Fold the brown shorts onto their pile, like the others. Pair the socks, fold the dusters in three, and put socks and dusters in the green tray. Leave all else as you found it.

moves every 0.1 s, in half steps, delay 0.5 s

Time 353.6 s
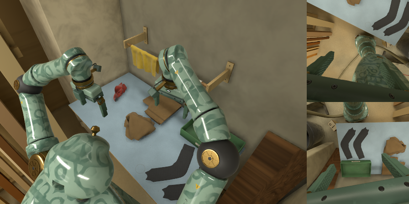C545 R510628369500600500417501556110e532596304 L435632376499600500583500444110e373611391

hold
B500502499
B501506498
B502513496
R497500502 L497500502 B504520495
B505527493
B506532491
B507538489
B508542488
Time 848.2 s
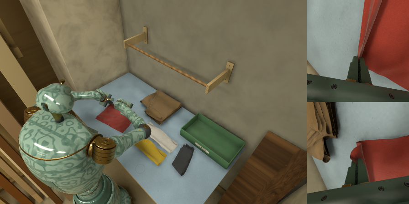C545 R447775503523586545453551428002e478729420 L403776532523586545456551426003e319722493

R486522476505500496500 L488518479508500497500
R483518470506500498500 L483514472508500497500
R483512470506500498500 L484508474e478504495
R488508476503500498500 L488504479503500498500e485500497
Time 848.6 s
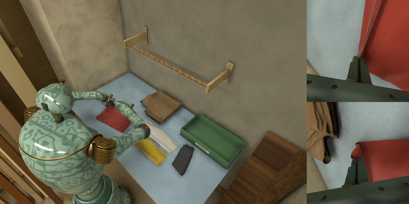C545 R448780505525583549454555430002e476732419 L404780534525584549457555428003e320725491

R493504488 L493502488
L496502495
hold
hold
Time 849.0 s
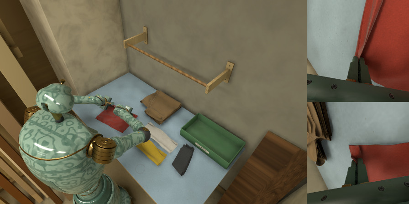C545 R446784501527581552455558432002e477735416 L402784530527581553459559431003e317727490

R499496496489500506513 L498496497489502509512
R497494492476498512518 L497494492477502516518
R494496489470498514500e499476521 L497496490471502515500
R493500485471498515500 L493500485471502515500
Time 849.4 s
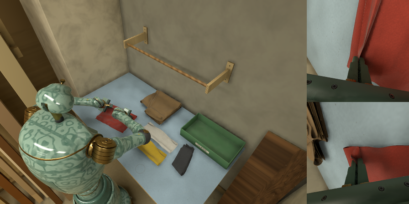C545 R444785498527580553456560433002e477736414 L401785528528580554459560431003e314727489

R491500479471500515500 L487502480471500515500
R489500473471500515500 L483500475471500515500
R486502470474500513500 L483502472474500513500
R485502468480500511500 L483500470480500511500
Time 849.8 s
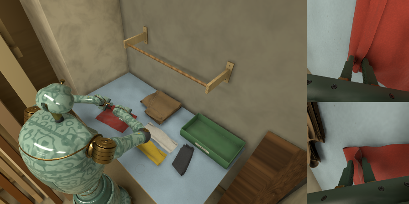C545 R443784497522588542453547425020e477733417 L400784526521588542454547425021e317724491

R485500466485500510500 L481500467483500508500
R486500463486500508503 L480500465485500507503
R483500462487500506500 L480500465488498507500
R483500465490500503500 L479500468491498505500
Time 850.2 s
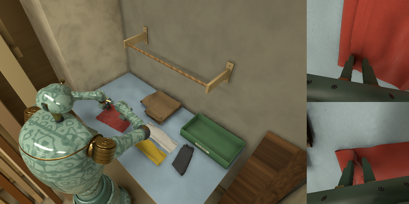C545 R442785492513596525450528418020e476731419 L397785522513596525450528418021e320722492

R482496468492500503500 L481496469492500503500
R483496470494502505500 L482496471492500503500
R489496480 L489496480495500504500
R497498492498500501500
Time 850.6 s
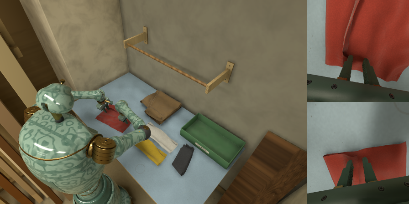C545 R439785485507599514449515415023e477731418 L393785515507599513449515416024e319721493

hold
hold
R495490494498500501504 L494490492500500500504
R492482486497500500511 L488482484498500501511
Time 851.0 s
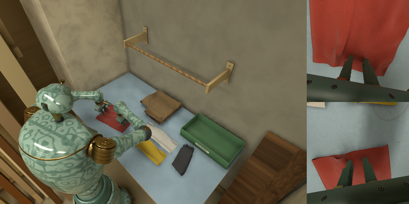C545 R435785478504600509448509415023e479731417 L389785509504600508449509415024e316720493

R488478479497500500500 L483478478497500500500
R486480476497500502506 L479478473496500501506
R484486474497500502500 L476484470
R483494472494500502500 L476494470495500504500
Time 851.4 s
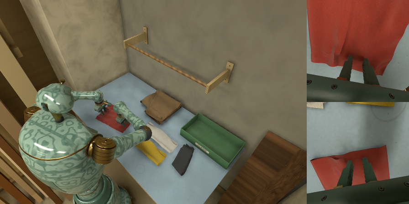C545 R435784478504600508448509415025e479731417 L389785509504600508448508415025e316720493

R483504472494500502500 L476506470492500503500
R484512474492500503504 L478514472492500503503
R487518477 L480518475495500504500
R491516482495500504500 L487516480497500502500
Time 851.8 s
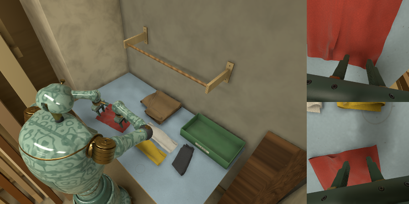C545 R432780474503600506448507415040e480729417 L385780504503600506448507415041e312717493

R494510489 L494508489
L498502497498500501500
hold
hold
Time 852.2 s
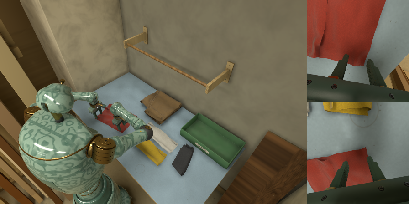C545 R429782468501600501448502415044e481730416 L380782497500600501448501414044e308717492

R500506500 L500506500
R500512497 L501512502
R500516497 L501516502
R499514498 L501516502
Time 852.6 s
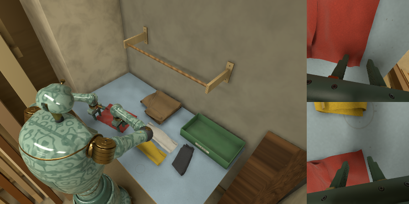C545 R428784466500600500448500415044e481731416 L379784496500600500448500414044e307718492

R499514498 L500514500
R499514498 L501514502
R500510497
hold
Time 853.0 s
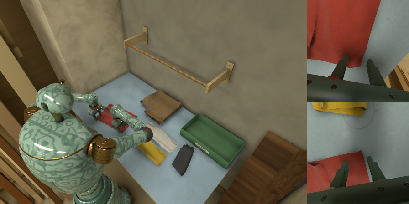C545 R428785466500600500448500415044e480731415 L379785496500600500448500414044e308719492

hold
R500504500500500500495 L500504500500500500495
R502504503498500501489 L501504502500500500490
R502504503 L502504503
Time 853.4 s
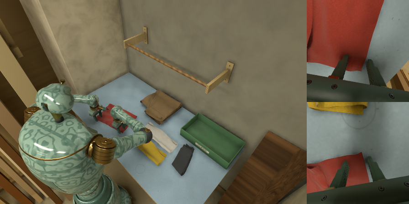C545 R428788466500600500448500415044e480733414 L380788497500600500448500414044e308720491

R504504505498500501495 L501504504497500500495
R504504505 L502504506
R504504505499500498495 L502504506498500501495
R504504505 L504504505
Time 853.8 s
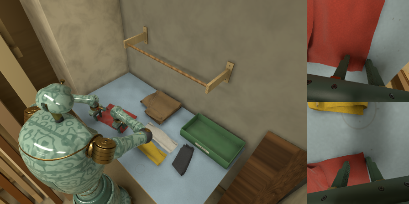C545 R428788466500600501448501414034e480733414 L380788497500600501448501414034e308720491

R504504505500500500496 L504504505498500501495
R505504506 L502504506
R507504505498500501495 L502504506500500500496
R505504506 L502504506
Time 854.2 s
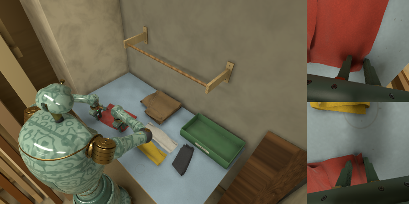C545 R429788467500600500448500414023e480733415 L380788498501600500448501414023e309721491

R504504505500500500496 L504504505500500500496
R504504505 L504504505
R505504503 L504504505500500500497
hold
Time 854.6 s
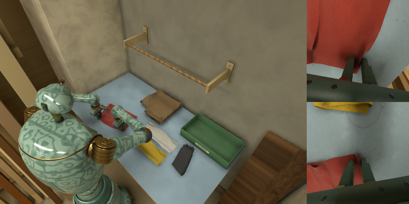C545 R429788468500600501448501414014e479733415 L381788499500600500448500415014e310720491

L500504503500500500505
hold
hold
hold
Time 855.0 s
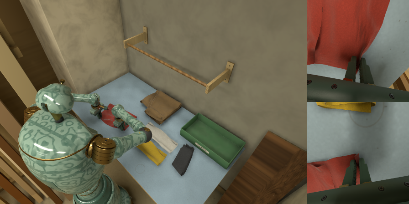C545 R430788469500600500448500414009e479733415 L382788500500600500448500415004e310721491

hold
R503504500500500500495 L500504500498500501495
hold
hold
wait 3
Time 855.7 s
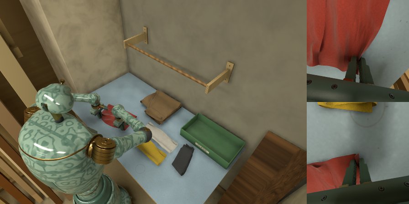C545 R430788470500600500448500414009e479733415 L382788500501600500448501415009e311721492

hold
hold
L498504501500500500490
hold
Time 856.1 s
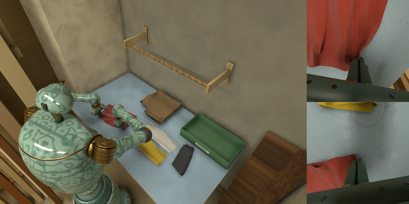C545 R430788470500600501448501414003e479733415 L382788500500600500448500415003e311721492

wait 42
R501494502 L500494500
R502484503 L501482502
R505470506 L503468508
R506462508 L506462511
R509460511498500501500 L509462511498498501500
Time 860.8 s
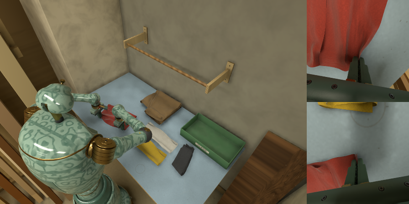C545 R430788470500600501448501414003e479733415 L382788500500600500448500415002e311721492

R510464515496500501500 L511464514497498502500
R512468521494500502500 L512468521495500504500
R514470524492500503500 L514472527494502502500
R517476528494502505500 L517476528492500503500
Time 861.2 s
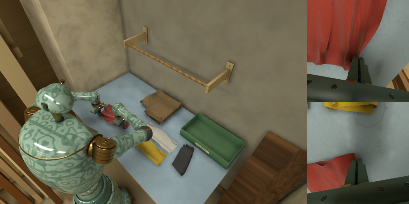C545 R431783471500600501448501414003e481729417 L383783502500600500448500415002e311718493

R518482529494502505500 L515482529492500503500
R519488531491500505500e484492518 L517486530492500503500
R519490531491500505500e479494519 L518490532492500503500
R519496531491500505500 L519496533492500506500
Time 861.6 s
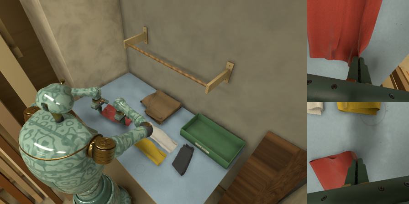C545 R433777474499600497448497414003e481725419 L385777505498600497448497415002e314715494

R521502532492500503500 L519502533492500506500
R519510531492500503500 L518508532491500505500
R518512532491500505500 L518512532491500505500
R518516529491500505500 L515516529492500503500
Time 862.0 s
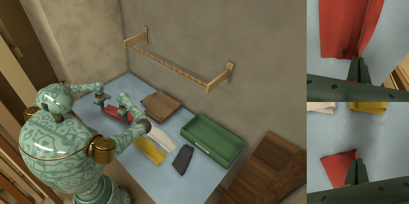C545 R437773481495599491448490415003e479722423 L388773512496600491448490415002e320712496

R516520526492500503500 L516518526494500505500
R514524524494500502500 L514524524494500505500
R515528522494500502500 L513528523495500504500
R513530520 L512532521497500502500
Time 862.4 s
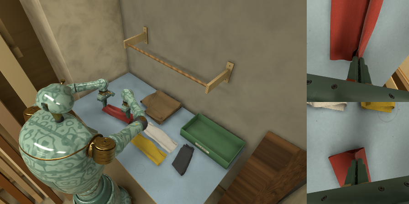C545 R442774489491598483449481416003e470720429 L393774520491598483449481416002e333712496

R511530520 L511532520
R512522518505500496500 L508520517506500498500
R510510515511500494500 L506508513511500494500
R506502511 L503502508
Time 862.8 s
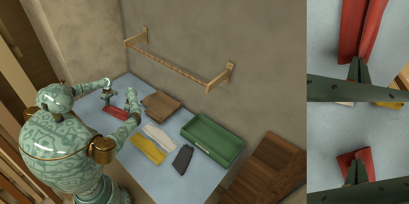C545 R445780494488597477449475418003e459718435 L396779526489597478449475417002e346714494

hold
R502500499502500499500
hold
hold
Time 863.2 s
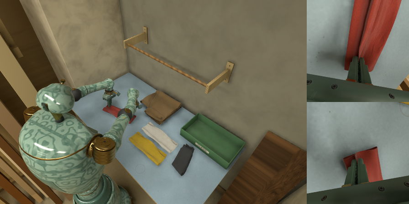C545 R447784499490597480449477417003e450715439 L398784530490598481449478417002e352715491

hold
hold
R501500502502500499513 L500500503503500500513
R501500504506500498519 L501500504506500498519
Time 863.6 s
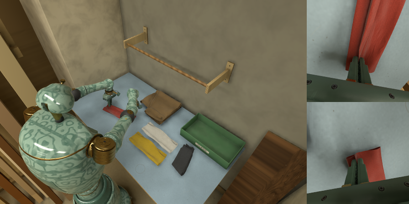C545 R448784499491598482449480417003e452716438 L398784530491598481449479416002e352715491

R506502511509498495500 L506502511509500495500
R511504517512498493500 L509504518512500493500
R513502523512500493500 L513504523512500493500
R516502526512500493500 L514502527513500494500
R517500528513500494500 L515500529513500494500
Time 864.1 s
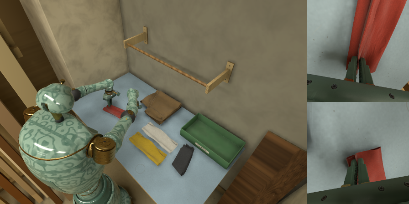C545 R448785499491598483449481416019e453716438 L398784530491598483449480416021e352715491

R516500526513500494500 L514500527512500493500
R513500520511500494500 L512500521511500494500
R510498515506500495500 L508500514508500497500
R505498509503500498500 L503498508
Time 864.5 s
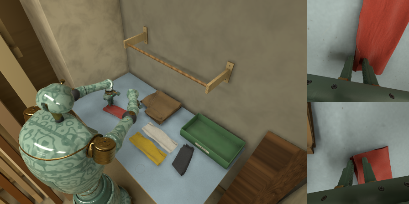C545 R450785504496600492449491415022e454717437 L401785535496600492449491415021e351716492

L501498502502500499500
L500498500502500499500
hold
hold
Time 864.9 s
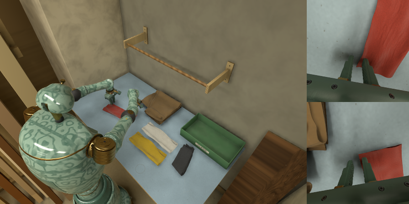C545 R453786508499600499448499414022e454716438 L403786540499600499449498414021e353715491

R499484498503500500506 L499484498502500499506
R498468497504500499517 L498470497503500498517
R499466493503500498500 L497464492504500499500
R494472487503500498514 L494472487503500500514
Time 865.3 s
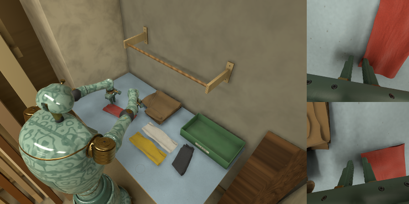C545 R454786509500600500448500414022e451715438 L404785541500600500448500414021e353715491

R487484474500500500500 L487484477500500500500e462490513
R483498462497500502507 L480496465496500501507
R482504461 L477502462
R484504467497500502500 L481506467
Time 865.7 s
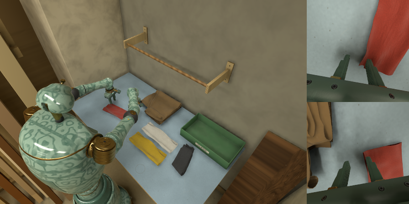C545 R453781509501600502448502414039e457716436 L404781540501600502448502414038e349714493

R489502480 L491504482498500501500
R497500492 L497500492
hold
hold
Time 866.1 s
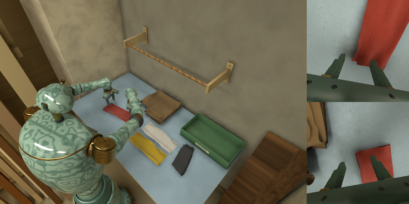C545 R450779502501600502448502414060e468719431 L400779534500600501448501414059e339713495

R497502505498500501500 L504502502497500500500
R494504512497500502497 L509506505496500501497
R492508516497500502500 L512510506497500502500
R491512515496500501500 L512512506497500502500
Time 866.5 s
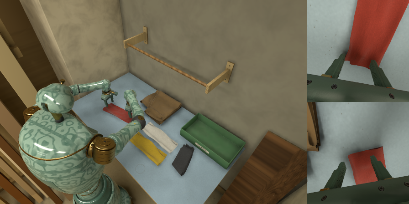C545 R449780499500600500448500414060e470721429 L399780531500600500448500414059e336713496

R493516508496500501500 L507516502497500502500
R497518502 L503518500
R500522500 L502522499
R502524499 L499522498
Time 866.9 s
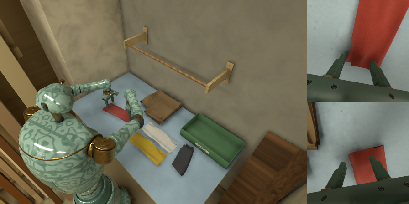C545 R449780501499600499448498414057e467720431 L400781532499600498448498414056e339714495

R499520498 L499520498500500500500
R499516498 L500514500
L500508500
hold
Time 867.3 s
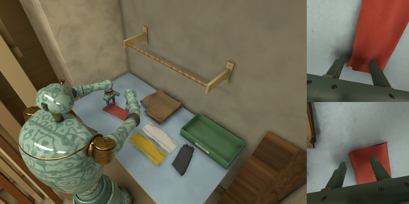C545 R448785503498600496448496415057e460720434 L401785533498600496448496415056e345716493

R500504500
hold
R500504500500500500494 L500502497500500500494
R499504498 L499504496
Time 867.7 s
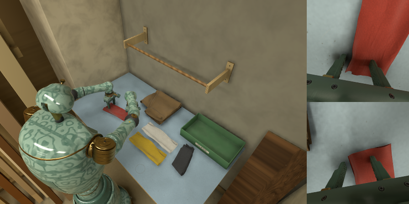C545 R447788503498600496448496414057e459721434 L401788533498600496448496415056e346717493

R499504496500500500495 L498504494498500501493
R498504494 L496504495
R498504494500502500494 L496504495498500501494
R497504492498502501500 L494504492
R497504492498500501495 L495504491498500501494
